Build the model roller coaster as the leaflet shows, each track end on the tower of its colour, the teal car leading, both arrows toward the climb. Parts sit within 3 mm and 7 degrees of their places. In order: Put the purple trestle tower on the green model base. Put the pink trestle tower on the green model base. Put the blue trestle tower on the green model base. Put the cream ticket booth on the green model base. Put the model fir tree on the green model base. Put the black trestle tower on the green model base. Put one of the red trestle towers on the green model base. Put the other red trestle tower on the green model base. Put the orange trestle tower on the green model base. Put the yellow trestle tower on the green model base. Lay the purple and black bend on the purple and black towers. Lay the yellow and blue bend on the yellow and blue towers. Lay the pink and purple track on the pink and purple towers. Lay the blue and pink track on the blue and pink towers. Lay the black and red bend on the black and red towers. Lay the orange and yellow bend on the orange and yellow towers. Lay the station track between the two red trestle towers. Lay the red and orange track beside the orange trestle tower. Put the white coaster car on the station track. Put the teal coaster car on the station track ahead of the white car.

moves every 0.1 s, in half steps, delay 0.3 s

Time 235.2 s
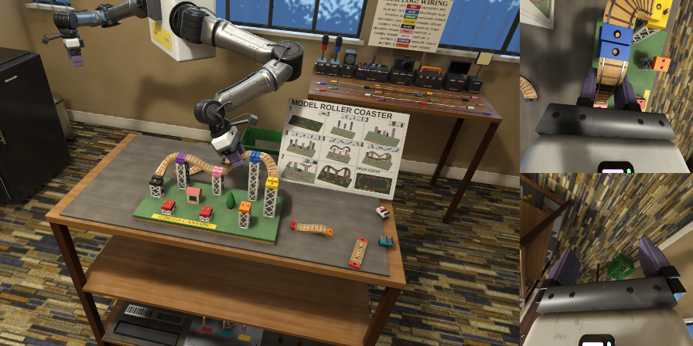C536 R296648651500600500445500583094e312613731 L495655474553584489480499402032e528593532

hold
hold
L500488500
L499474502500500500512
L500452503502502501500
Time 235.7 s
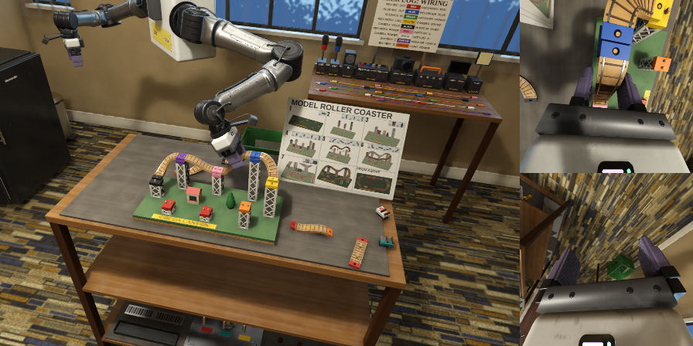C536 R296647651500600500445500583094e312613731 L495655474554584489481499402041e528593532

L501438508504508501500e509468511
L499440523514520502500e516456519
L497458540526534504500e516446521
L496490557536550507500
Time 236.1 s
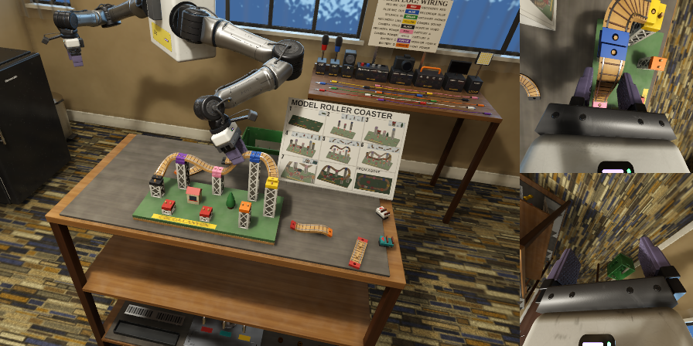C536 R296647651500600500445500583094e312613731 L495648474553584489479500402041e529590534

L495522570540562508500
L496544575541568511500
L496554575539570513500e517482541
L496560573536568513500e516486537
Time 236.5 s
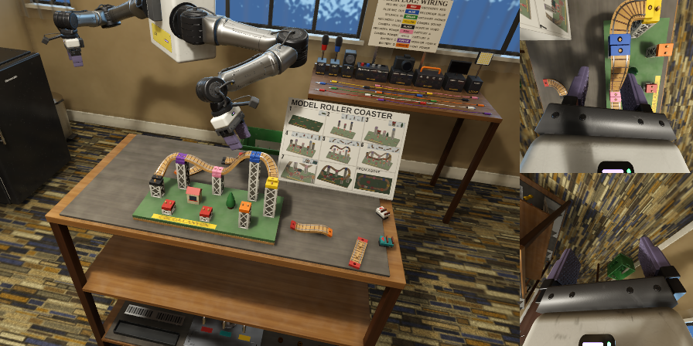C536 R296648651500600500445500583094e312614731 L494642483547588491452517414053e533581540

L494564571534568516500e511486530
L494566571531570516500e508492528
L494562571528570516500e506486521
L494564571527572515500e504488514
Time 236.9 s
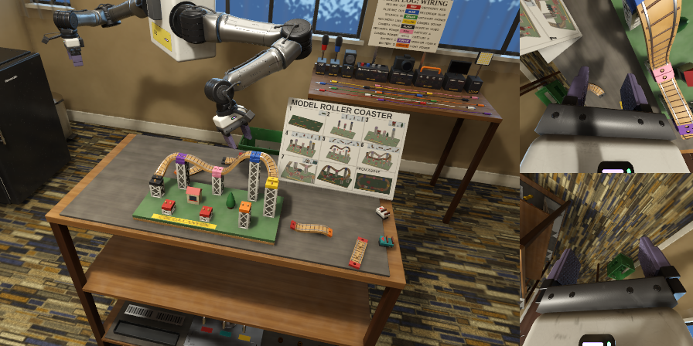C536 R296648651500600500445500583094e312613731 L493656501534594496413529460053e536578548

L494562571525572516500e502486507
L494564571521572518500e497492500
L494562571520570520500e497488492
L494560569518568518500e495496485
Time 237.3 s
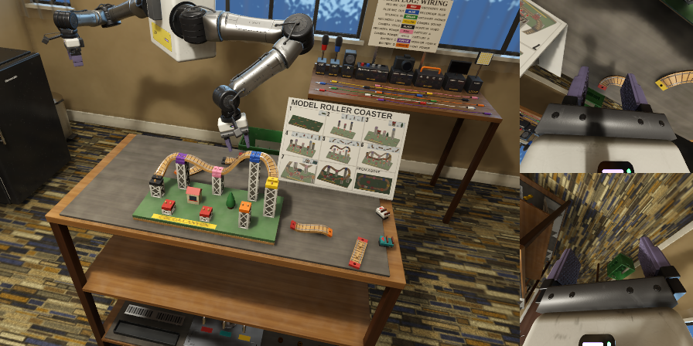C536 R296648651500600500445500583094e312613731 L492667513524597499403524507053e537575551

L495554559514562517500e496500483
L496546544510548513500
L497536531505532510500
L497522516502516504500
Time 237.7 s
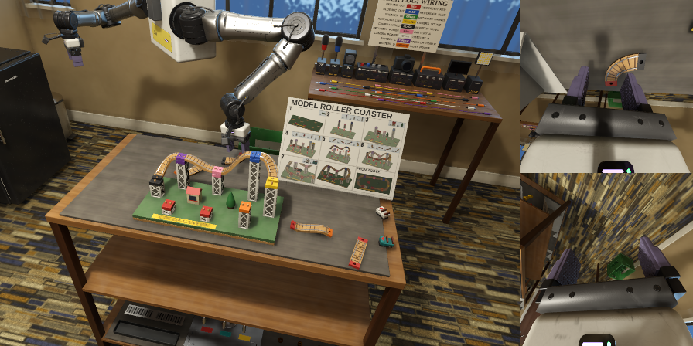C536 R296647651500600500445500583094e312613731 L490680528511599504417507555053e536575548

L500512506502506501500
hold
hold
hold
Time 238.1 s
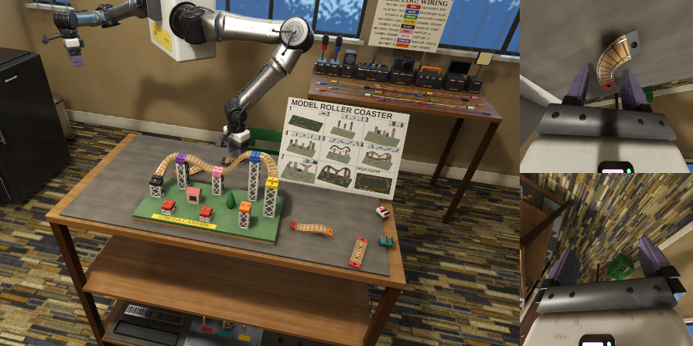C536 R296647652500600500445500583094e312613731 L490687534507600506430501571053e535576546

hold
hold
L500506500
L500514500500498500500
L498522499e488506468
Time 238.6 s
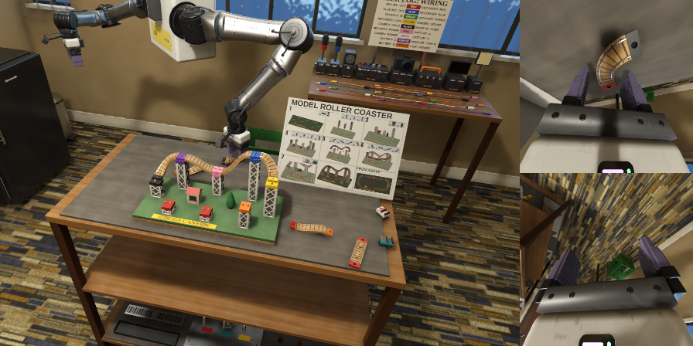C536 R296647651500600500445500583094e312613731 L490687533507600506430500571053e535576545

L500524500500500500489e473494440
L500522497e460486421
L500518500e454488421
Le468492449
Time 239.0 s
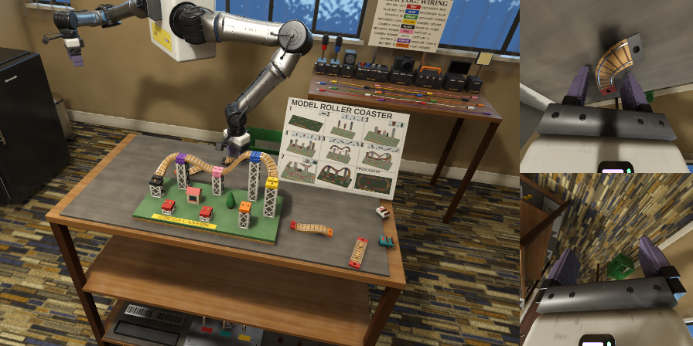C536 R296648651500600500445500583094e312613731 L490691533507600506429500571053e532577539

L500504503
hold
L500500500502498501460
hold
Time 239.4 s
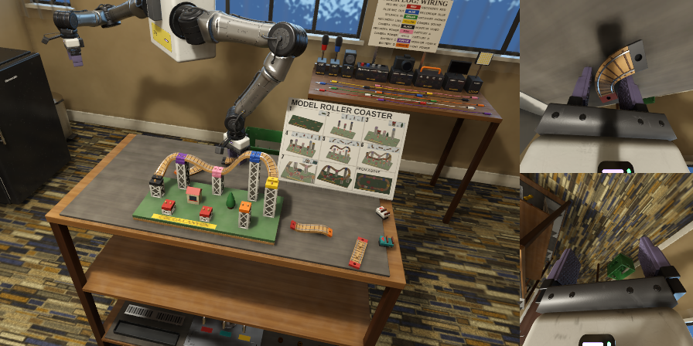C536 R296647651500600500445500583094e312613731 L490693533507600506429500571042e526575528

L500500500500500500500
hold
hold
hold
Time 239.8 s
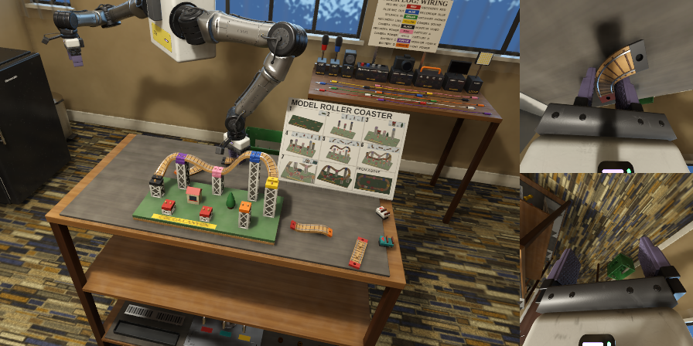C536 R296647651500600500445500583094e312613731 L490693533506600506429500570033e526575528

L497490495500502500500
L493478489500506503500e489474488
L480460475502514504500e478456476
L465444457502524507500
L451432437502534510500
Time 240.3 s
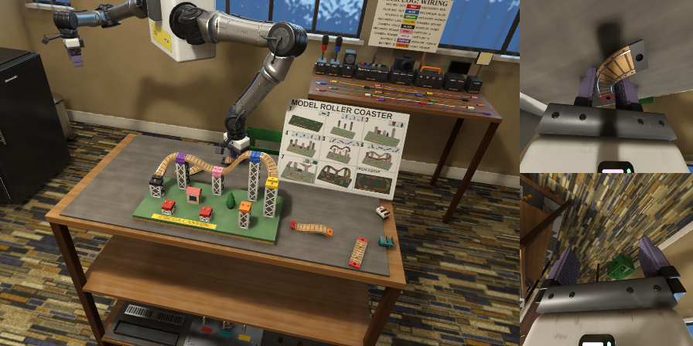C536 R296647652500600500445500583094e312613731 L489691533506600506430499572033e525573528

L443424425502542513500
L437420420504548514500e474440491
L434420417501548514500e484452500
L435420416500548516500e490466505
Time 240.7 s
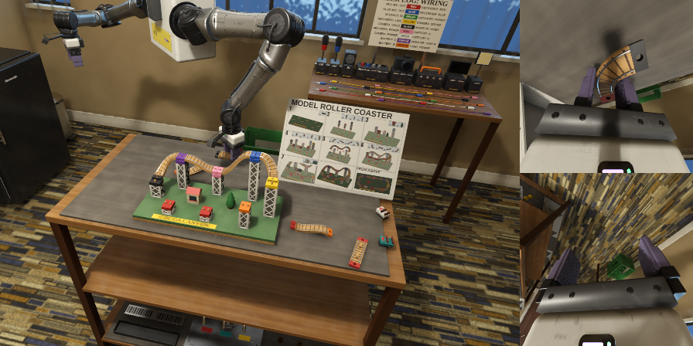C536 R296648652500600500445500583094e312613731 L482680523502600507445495583033e519560523

L435422416500548516500e496480505
L432428413500550516500e501502498
L431436409498550517500
L426452405496552517500
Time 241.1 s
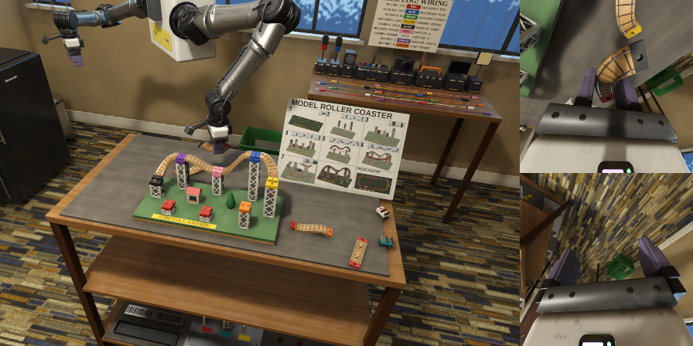C536 R296647652500600500445500583094e312613731 L469663506495599509476490597033e517553523

L424470401494556519500
L423494402493556520500
L424516404492554519500
L429544410491548516500
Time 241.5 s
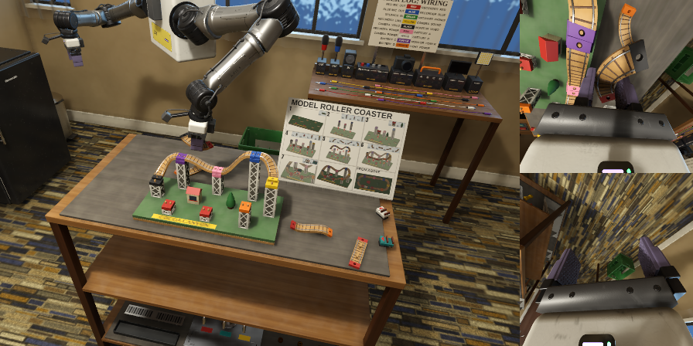C536 R297648651500600500445500583094e312613731 L454652487487599511514491599033e515560518

L436564418491544516500
L446580430491540513500
L456582441491534511500
L468572457493524508500
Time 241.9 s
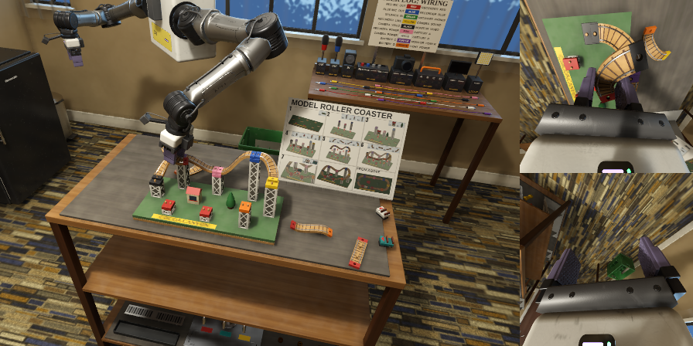C536 R296648651500600500445500583094e312613731 L439657468478597513550499587033e504575505

L481556473495514506500
L493536486
L500520494
L501508498
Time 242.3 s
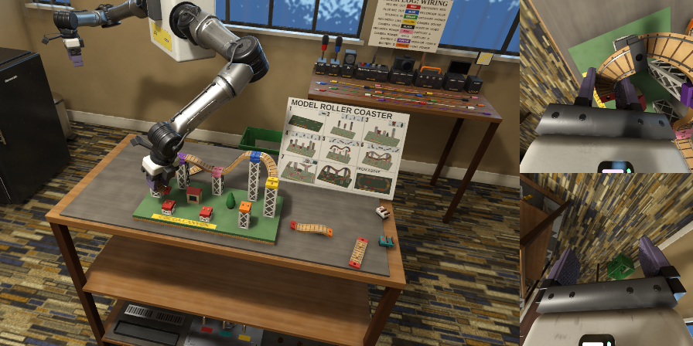C536 R296647651500600500445500583094e312613731 L431671457473595514567508574033e494586498

hold
hold
hold
hold
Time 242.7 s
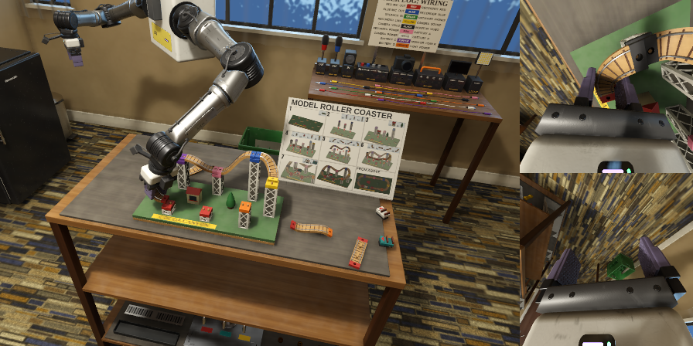C536 R296647651500600500445500583094e312613731 L430675456473595513568509573033e493587497

L503502500
hold
L503506500
L500508500
L500510500
L500510500
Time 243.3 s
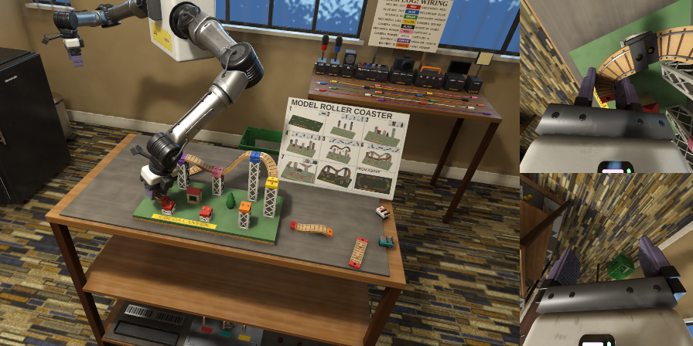C536 R296648651500600500445500583094e312613731 L431676456473595513568509573033e493587497

hold
hold
hold
hold
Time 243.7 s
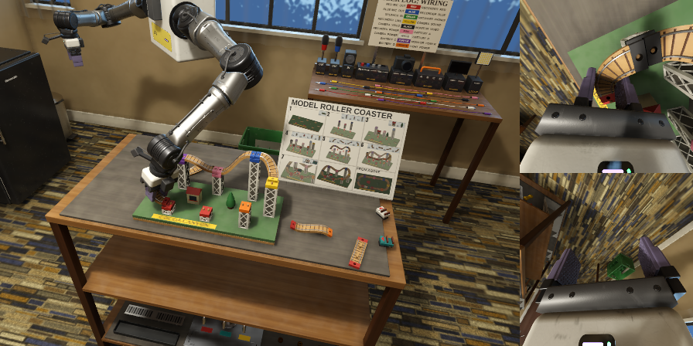C536 R296647651500600500445500583094e312613731 L431678456473595513568509573033e492588497

hold
L500502500
L500504500
L499506502
L500504500500500500511
L500504500
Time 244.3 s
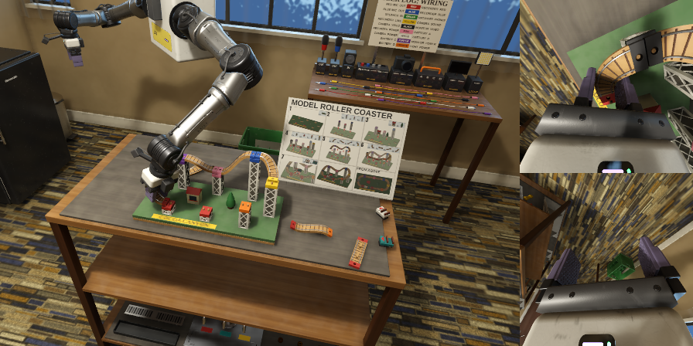C536 R296647651500600500445500583094e312613731 L431678456473595513568509573033e492588497

hold
hold
hold
L500500500
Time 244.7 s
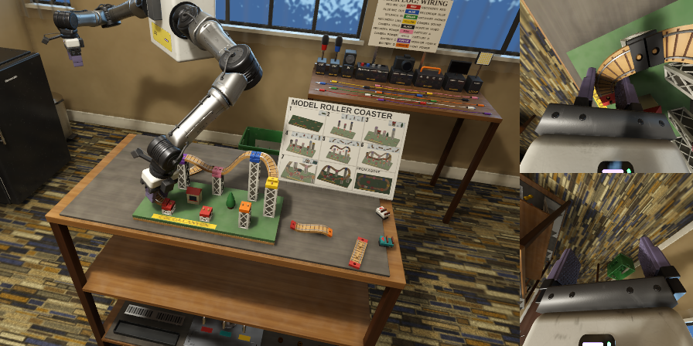C536 R296648651500600500445500583094e312613731 L431678456473595513568509573037e491589497

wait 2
L504490498
L507476498500500500507
L509452505501496498500
L510432516501488496500
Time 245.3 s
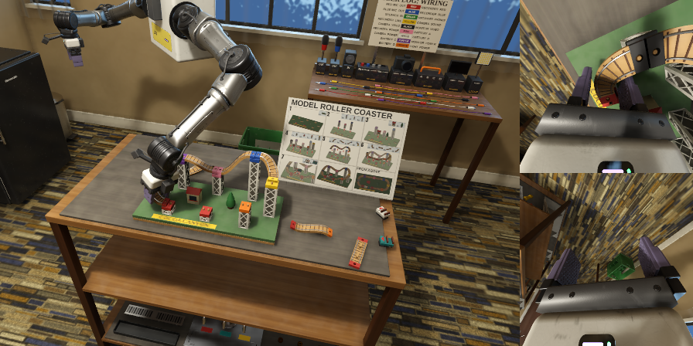C536 R296647651500600500445500583094e312613731 L430679456473595513568509573044e492588497

L513414534501478493500
L514408554502470491500
L517416572505462488500e556446543
L519430585506454487500
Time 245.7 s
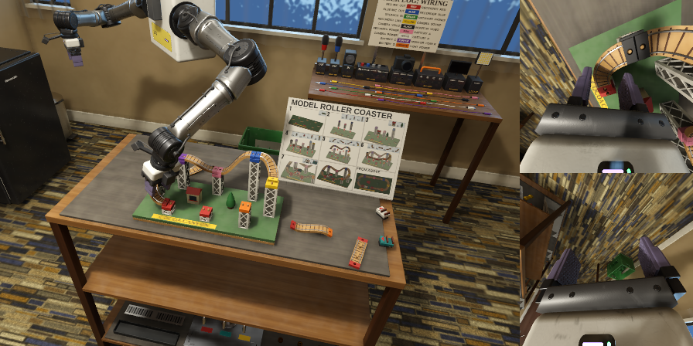C536 R296647651500600500445500583094e312613731 L433668458474596512564507577048e498581501

L522450598505446485500
L524468605502442486500
L525490609502440486500
L524508605502442489500
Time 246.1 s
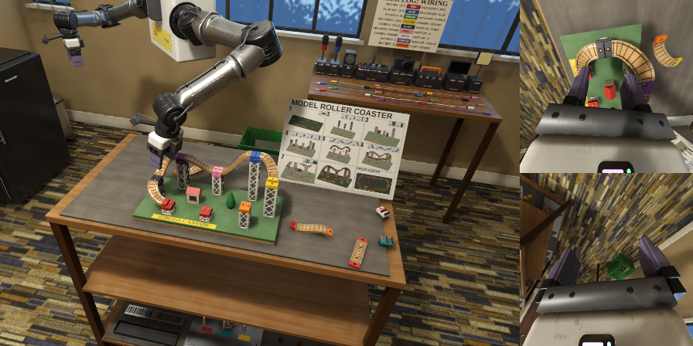C536 R296648651500600500445500583094e312614731 L436651473480598507539501592051e509569510

L518536589501450490500e508490509
L515562568501462493500e495514490
L509590548501474496500
L508608533500482497500
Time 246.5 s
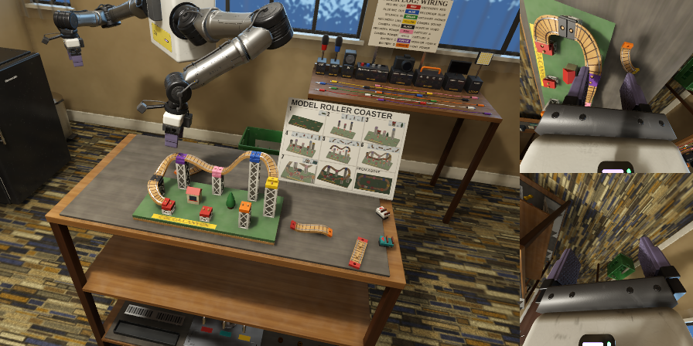C536 R296647651500600500445500583094e312613731 L441650495487599501499499600051e513562516

L505610525500486497500
L505600522500488497500
L504580517498490499500
L504558511498494499500
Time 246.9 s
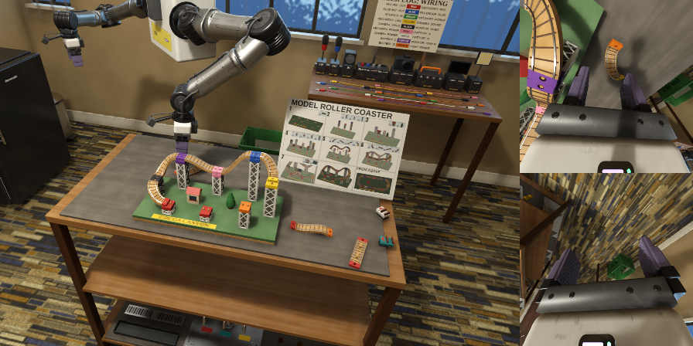C536 R296648651500600500445500583094e312613731 L443669504490600498481500598051e508571508

L503534505
L499516502500498500500
L500504500
hold
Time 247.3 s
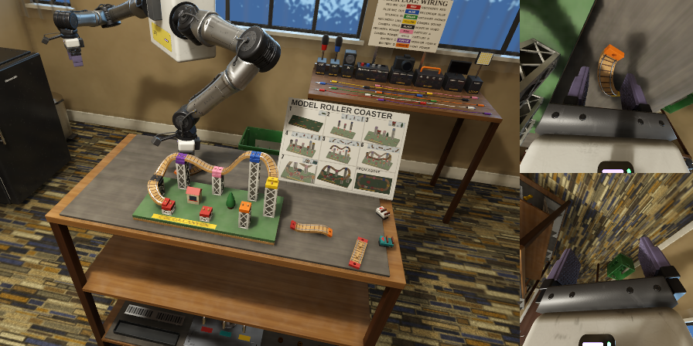C536 R296647651500600500445500583094e312613731 L444685507492600497475501597051e502579503

hold
hold
hold
L502506501500500497500
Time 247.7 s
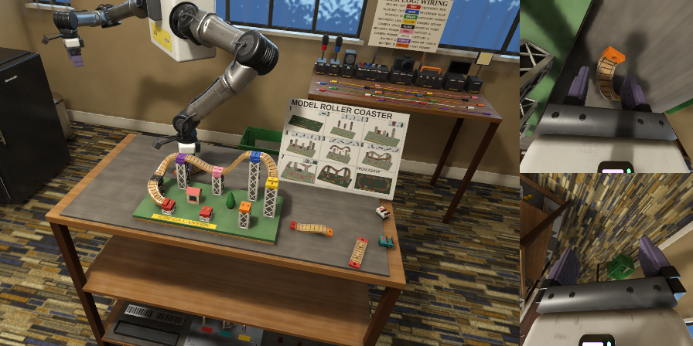C536 R296648651500600500445500583094e312613731 L444686507492600497474501597051e502579503

L503514500500500494500
L503526500
L502530501500500497489
L502528501
L500522500
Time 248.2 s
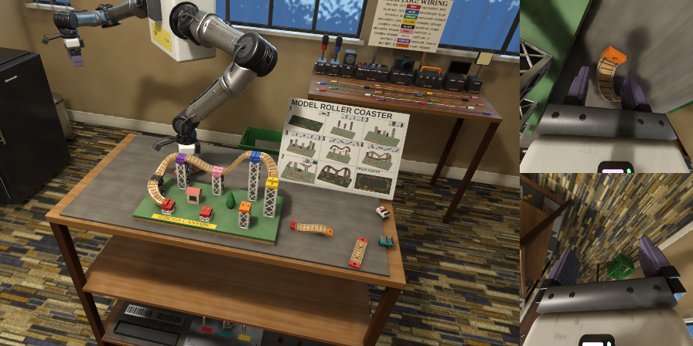C536 R296647651500600500445500583094e312613731 L444689507494600497474501597051e501581502

L500514500
hold
hold
L501498498500500500460
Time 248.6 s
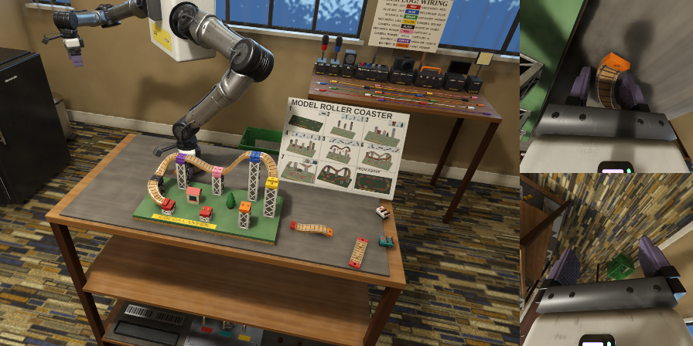C536 R296647651500600500445500583094e312613731 L444693507495600497474501597040e499585501

hold
hold
hold
hold
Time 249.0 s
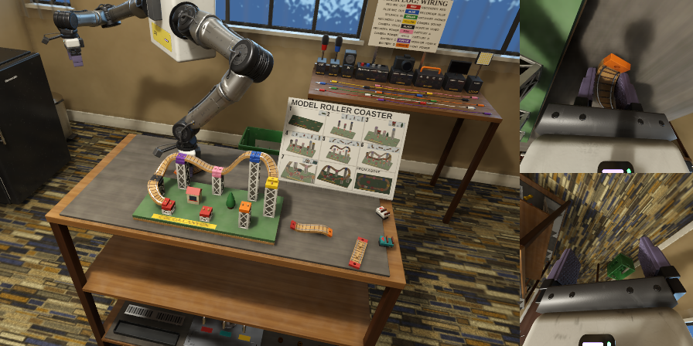C536 R296647651500600500445500583094e312613731 L444693507495600497474501597032e499584501

hold
L500490500
L500476500
L503450497
L508424491500500497500
L517402480501500496500e546436539
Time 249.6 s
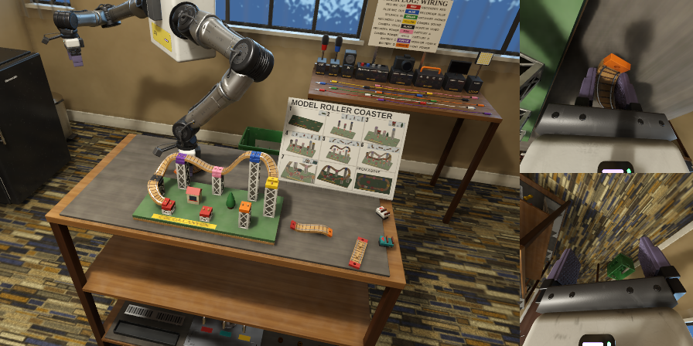C536 R296647652500600500445500583094e312613731 L444691507495600497474502597032e500583501

L526392472502500494500e552428550
L534390466501500493500e550428556
L539392460501500490500
L544404451503500487500
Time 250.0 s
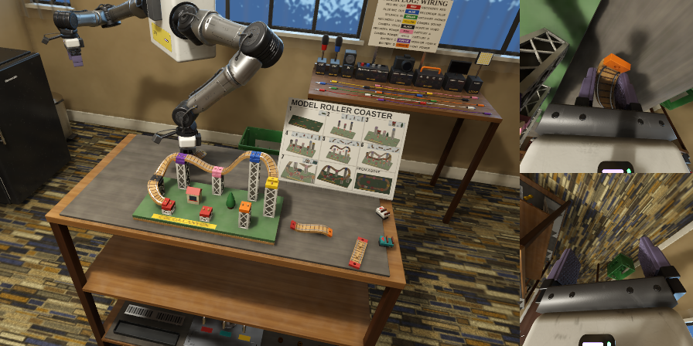C536 R296648651500600500445500583094e312613731 L447672504497600497474502597032e508570509

L555420442505500485500
L568444429504500483500
L577464419503500481500e505480515
L583478413503500479500e500496503
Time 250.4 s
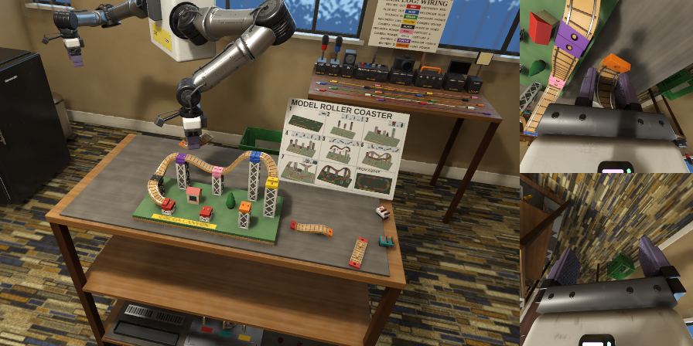C536 R296647651500600500445500583094e312613731 L457653494506600499474502597032e515557519

L585484410504498477500e495502493
L588488410504498477500e489506485
L587490408504500477500e486510480
L587500408504500477500e481522470
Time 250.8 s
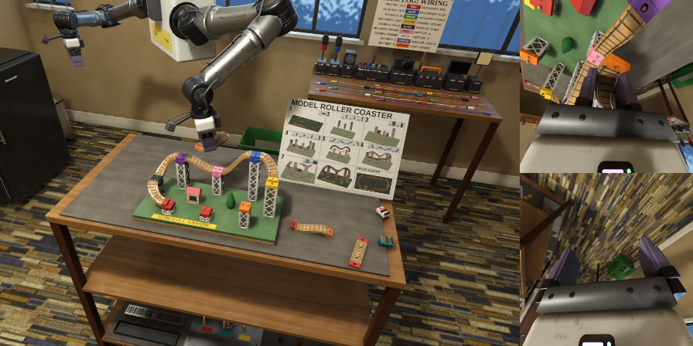C536 R296648652500600500445500583094e312613731 L474647477520598502474503597032e515555520

L584512411503500479500
L581530414503500479500
L579544420503500479500
L570556428501500480500
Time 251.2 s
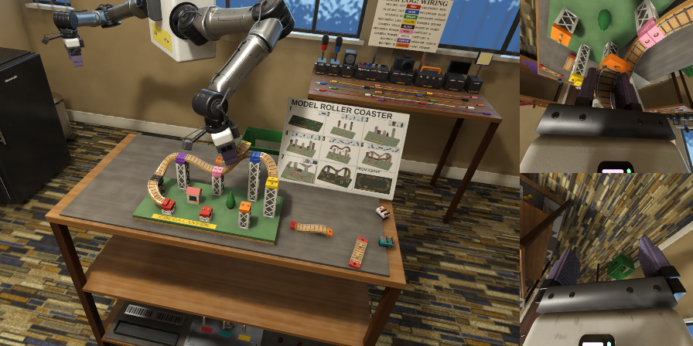C536 R296647651500600500445500583094e312613731 L491646459534594506474503597032e512559515

L559560437502502483500
L541554456500502487500
L526544472499502492500
L513530488
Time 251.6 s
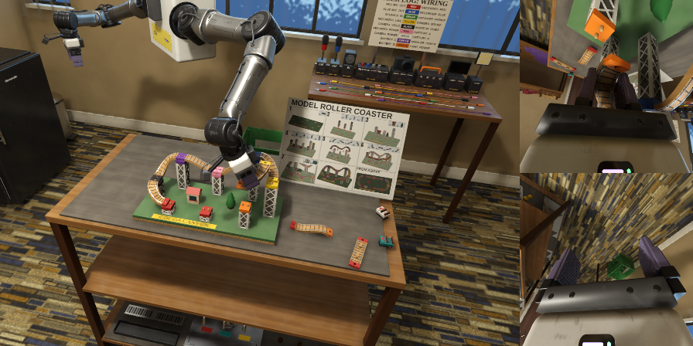C536 R296648651500600500445500583094e312613731 L506656444546589508475504597032e504571506

L505518494
hold
L500502500
hold
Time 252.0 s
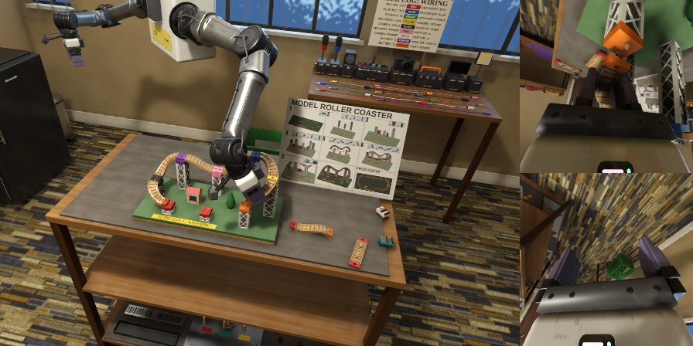C536 R296647652500600500445500583094e312613731 L510663440549587508476505597032e501577503

hold
hold
L500502500498498499500
L500502500497498497500
L500506500
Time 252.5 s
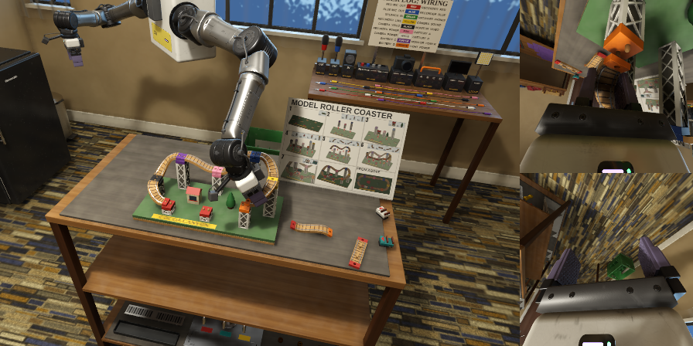C536 R296647651500600500445500583094e312613731 L510663440549587508476505597032e501577503

L500508500
L500510500
L500508500
L500506500
